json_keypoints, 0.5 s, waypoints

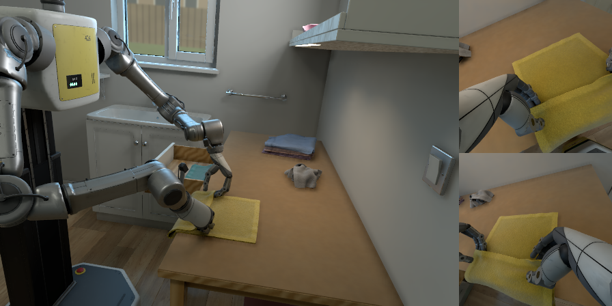R 550 -104 840, -28 71 -65, 92 0 -39, 28, tips 15 28 134, 25 73 135, 6 73 135, -11 74 131. L 557 108 831, -38 -24 -89, -92 0 40, 28, tips 15 -28 134, 25 -73 135, 7 -73 135, -12 -73 131. Base. Camera 729 -947 1363, -10 94 -33, 99 14 8
{"right": {"points": [583.2, -188.7, 918.2, 527.6, -104.1, 849.4, 572.1, -104.1, 830.5], "thumb": [14.9, 28.4, 134.2], "index": [24.7, 72.8, 135.3], "middle": [6.3, 73.1, 135.3], "ring": [-11.1, 73.8, 131.4]}, "left": {"points": [602.9, 137.4, 937.6, 534.7, 108.1, 840.3, 579.0, 108.3, 821.2], "thumb": [14.9, -28.4, 133.9], "index": [24.6, -72.9, 135.0], "middle": [7.0, -72.6, 134.9], "ring": [-11.6, -73.5, 131.2]}, "base": [0.0, 0.0, 0.000]}

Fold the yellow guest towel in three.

{"right": {"points": [616.8, -181.2, 931.6, 564.9, -106.0, 850.1, 610.7, -106.0, 835.2], "thumb": [15.0, 28.2, 134.0], "index": [24.7, 72.6, 135.2], "middle": [6.2, 73.4, 135.5], "ring": [-11.4, 73.7, 131.6]}, "left": {"points": [628.5, 135.2, 944.6, 568.3, 108.3, 841.5, 613.8, 108.3, 826.1], "thumb": [15.0, -28.3, 133.8], "index": [24.6, -73.3, 134.8], "middle": [6.7, -73.1, 134.9], "ring": [-11.5, -73.6, 131.2]}, "base": [-0.1, 0.0, 0.000]}
